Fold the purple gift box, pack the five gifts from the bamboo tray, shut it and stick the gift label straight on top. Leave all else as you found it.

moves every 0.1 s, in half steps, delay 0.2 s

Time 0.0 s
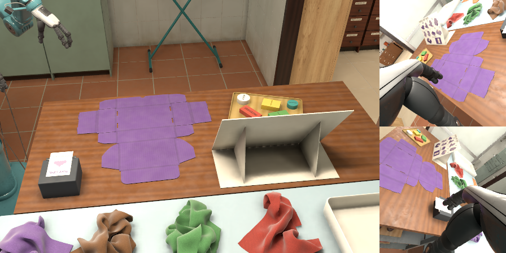C539 R331679529500600500595500470096t515488623i521606624m504606625e263686524 L366678599500600500405500530096t515512623i521394624m504394625e315680648

hold
B499504498
B498513491
B496525483
B494537475
B492548468
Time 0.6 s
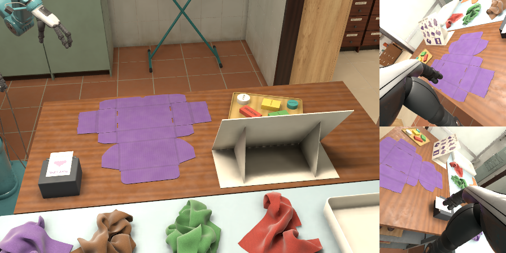C539 R330680532500600500595500468096t515488623i521606624m504606625e262686529 L367678600500600500406500533096t515512623i521394624m504394625e316680652

B491556462
B491560459
B491562458
B491561459
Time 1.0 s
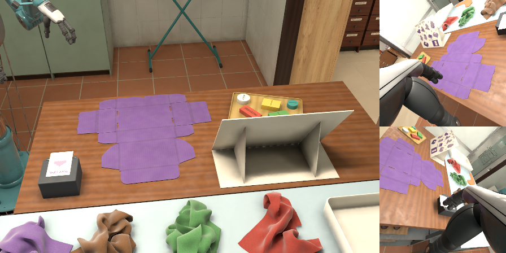C539 R326679545500600500591500459096t515488623i521606624m504606625e258686545 L369678610500600500409500541096t515512623i521394624m504394625e323680663

B492557461
B492550465
B493542471
B495531479
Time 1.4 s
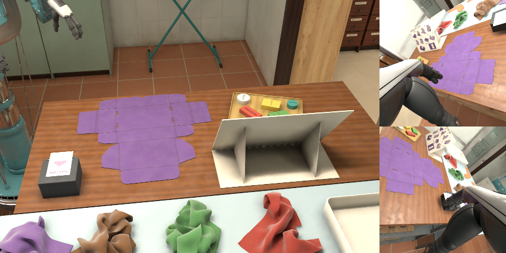C539 R323679564500600500585500447096t515488623i521606624m504606625e255686576 L375678622500600500415500553096t515512623i521394624m504394625e337680683

B497519487
hold
B501504497
B502508495
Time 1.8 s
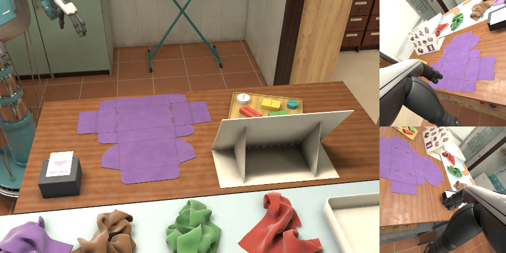C539 R322679570500600500582500443096t515488623i521606624m504606625e256686585 L377678626500600500418500557096t515512623i521394624m504394625e342680689

B502515490
B502522486
B503529481
B505535478
